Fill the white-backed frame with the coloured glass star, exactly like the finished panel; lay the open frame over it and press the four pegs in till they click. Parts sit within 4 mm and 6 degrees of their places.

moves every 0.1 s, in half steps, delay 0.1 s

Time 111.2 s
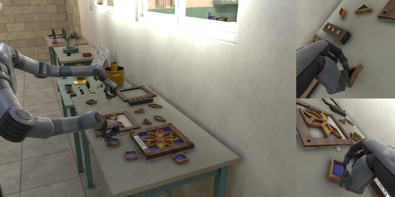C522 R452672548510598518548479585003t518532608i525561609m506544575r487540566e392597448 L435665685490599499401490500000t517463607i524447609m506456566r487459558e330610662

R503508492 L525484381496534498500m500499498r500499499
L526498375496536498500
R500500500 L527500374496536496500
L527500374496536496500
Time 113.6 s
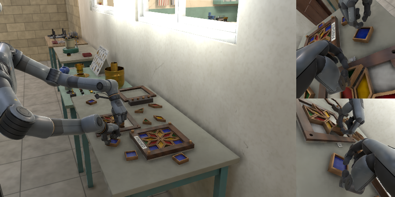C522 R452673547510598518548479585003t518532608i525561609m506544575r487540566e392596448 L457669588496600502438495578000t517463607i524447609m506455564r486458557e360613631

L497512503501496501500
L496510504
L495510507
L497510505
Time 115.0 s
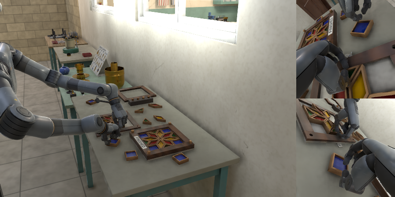C522 R452673547510598518548479585003t518532608i525561609m506544575r487540566e392596448 L456675589495600503436494576000t517463607i524447609m506455564r486458557e360615630

R499528501 L500500500t500501500i500501500
R500532500 Li500499500
R499526501t500503500i500497499 L500500500t500502500i500498500
R500516500t500505500i500494499 L500498500t500502500i500497500
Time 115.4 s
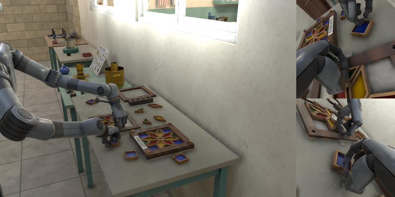C522 R452677547510598519547479586003t518532608i525561609m506544575r487540566e392599450 L456675589495600503436495576000t516464607i524447609m506455564r486458557e360615630

L500494500t500503500i500496500
Rt500503500i500495500 L500488500t500503500i500494500m500501504r500501504
R499502499t500503500i500498501 L497484503t501502500m500501507r500502506
Rt500500499i500499500 L491470514m500501507r500502507
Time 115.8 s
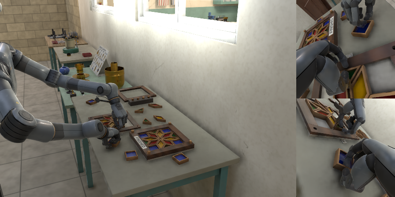C522 R452679547510598519547479586000t517536608i525555608m506544575r487540566e392600450 L456674589495600503436495576001t516466607i525442609m506456565r487458558e360615630

Rt501503497i500498498m500500498r500500498 L483460532499498499500m500500506r500501505e476498545
Rt501505497i500496497m500500497r500500497 L465464566498494494500m500499504r500500503
Rm500500497r500500497 L446480596496492496500r500500502
Ri500495499m500500497r500500497 L438492611496490496500
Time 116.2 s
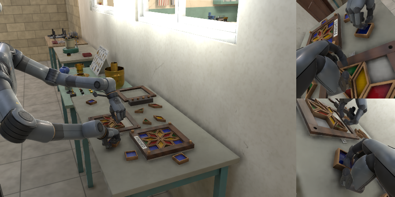C522 R452679547510598519547479586000t518537607i525554607m506544572r487540564e392600450 L451667598498600502434497575003t517467607i525439609m506456574r487460565e350616643

R500496503t501505498m500500497r500500497 L437498612495490494500m500500501
R498476504499498499500t501506498m500500497r500500497 L437500612496490493500
R498450513497494500500t501507497m500500497r500500497 L437500612498490494500
R489434542494480500500 L435500611496492496500
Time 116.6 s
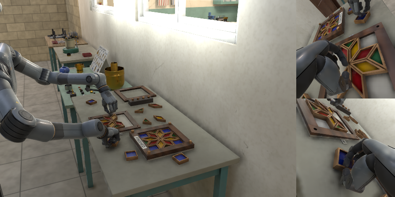C522 R452677547510598518546479586000t517537607i524553608m506544569r487540561e392599450 L439666619502600499429502570004t517468607i525439609m506456575r487460566e335618654

R479436572493464501500i499494497m500500497r500501498 L434500612495492494500
R472460595489454502500 L437502615495490494500
R470484602489450502500 L438502614496490496500
R470498599490452504500m500501498r500501499 L437502612496490496500
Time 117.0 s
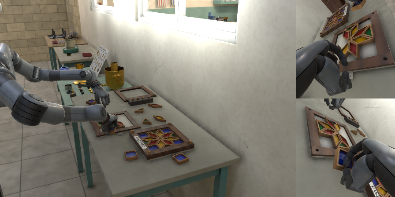C522 R447666563505599514521486597000t517538607i524553609m506544565r487541558e409585462 L423666646508600496424509564004t517467607i525439609m506456575r487460566e312615663

R474502588493456504500e555490585 L437500610495490494500
R478510565494466502500 L435500611495490494500
R486516545496478501500 L435500611496492496500
R492514524499488501500 L435500611496492496500
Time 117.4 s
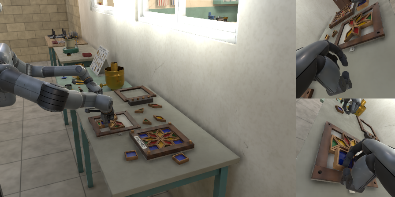C522 R442667579500600509495491599000t517538607i524553609m506545564r487542557e416584475 L412666667512599493420514559004t517467607i525439609m506456575r487460566e302612666

L438500608495490494500
L443506599495492497500
L451512584495494497500
L467522559497494497500
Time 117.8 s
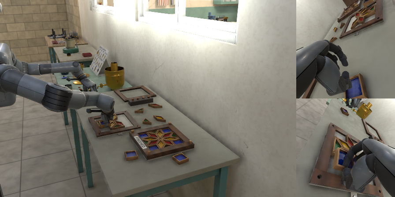C522 R441668582499600509490491599000t517538607i524553609m506545564r487542557e417586478 L398666690517598490417519553004t517467607i525439609m506456575r487460566e296609667

L478532536
L489522515
hold
hold
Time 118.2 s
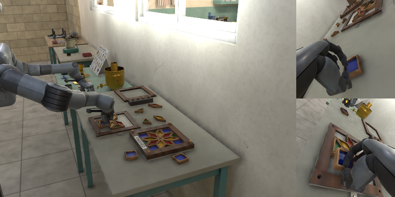C522 R441669582499600509490491599000t517538607i524553609m506545564r487542557e417586478 L393671699519598489416521551004t517467607i525439609m506456575r487460566e297611666

L500500500
hold
R500502500
R496512498497500503500
R493522495497500505500
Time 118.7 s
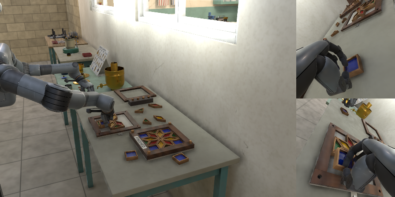C522 R441669582499600509490491599000t517538607i524553609m506545564r487542557e417586478 L393671699518598490416521551004t517467607i525439609m506456575r487460566e298611666

R496520498
R501514501
R504510504
R504508504
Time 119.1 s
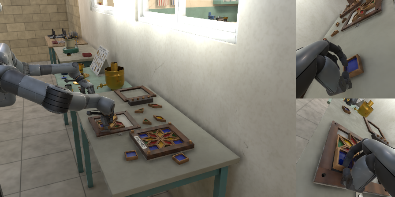C522 R440673581497600507490492599000t517538607i524553609m506545564r487542557e417589479 L393671699518598490416521551004t517467607i525439609m506456575r487460566e298611666

R504508504t502506498i499493496r500501499
R501512501
R499514499
R497514497
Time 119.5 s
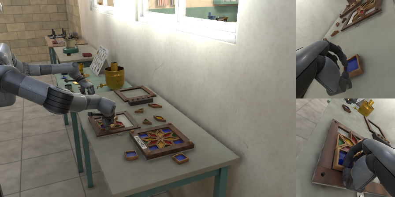C522 R441675582497600507490492599000t517537608i524553609m506545564r486543557e417590481 L393671699518598490416521551004t517467607i525439609m506456575r487460566e297611666

R499508499
hold
hold
R500502500t501503499i500497498 L501516499
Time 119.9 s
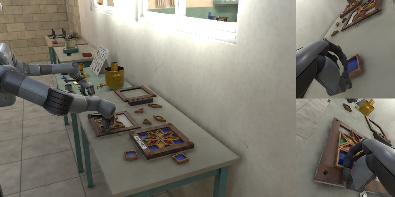C522 R441677582497600507490492599000t517537608i524553609m506545564r486543556e417591481 L393671699518598490416521551004t517467607i525439609m506456575r487460566e298611666

Rt499500500i500499500 L501530499e511506498
Rt500499500i500501500 L501532499e510506496
Rt500498500i500502500 L500526500499500499500t500498501i500503500e510506496
R500498497t500497500i500503500 L499516499t500496501i500505500e506506498
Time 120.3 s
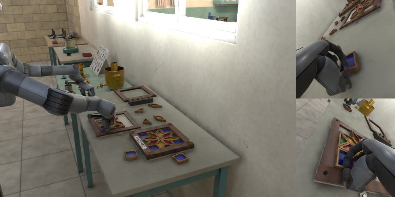C522 R441677582497600507490492599000t516537608i524553609m506545564r486543556e417591481 L393676699518598490416521551004t517467607i525439609m506456575r487460566e299612666

R501494499t500497500i500503500 L500506500t500496500i500505500
R500490500t501495500i501507500m500499504r500499504 Lt500496500i500505500
R500484500t501498500i501505500m500499507r500498506 Lt500497500i500505500
R505468490497506500500m500499507r500498507 Lt500501500i500501500
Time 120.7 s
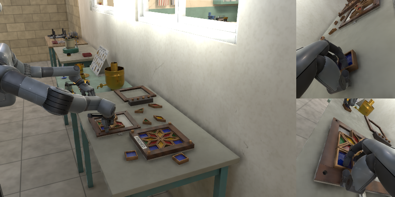C522 R441675581497600507490492599003t517532608i525559609m506544566r487542559e417590480 L394678698519598489417522551000t517463608i525445609m506456575r487460566e300612665

R513452478497516500500m500500506r500499505 Lt500499498i500502498m500500499
R527444455497532500500m500500504r500499504 Lt501496497i500504497m500500497r500500497
R538442434496544501500m500500503e480452438 Lt501494497i500505497
R543448422496552501500e471458435 Lm500500497r500500497
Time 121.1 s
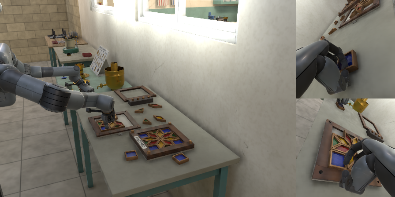C522 R445665575498600505507495600004t517532608i525561609m506543574r487540565e415582470 L393678699519598489416522550000t517463607i525446608m506456573r487460565e300612665

R544454420496554501500r500500501e467466439 L500496497m500500497r500500497
R544456420496554501500 L502474496t501494497m500500497r500500497
R544456420496554501500 L506448489501502501500m500500497r500500497
R541458426497552500500 L517434458501506501500m500500497r500500497
